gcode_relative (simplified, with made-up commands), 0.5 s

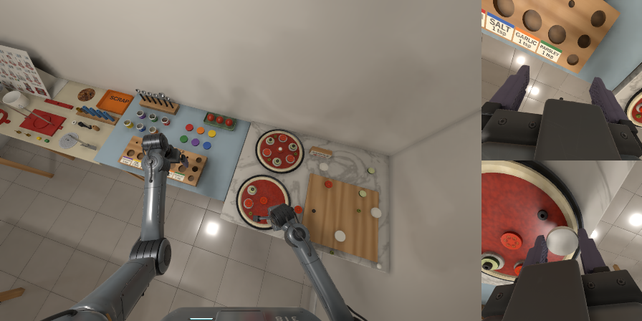R 273 -150 904, 0 0 -100, -97 -24 0, 48. L 510 303 1007, 0 0 -100, 0 -100 0, 94. Base. Head 0 68. Camera 217 0 1781, 37 0 -93, 0 -100 0

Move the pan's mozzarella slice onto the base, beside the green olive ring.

T1 G91 G1 X20.6 Y46.7 Z-20.2 A0.3 B-0.1 C15.0 S48.1
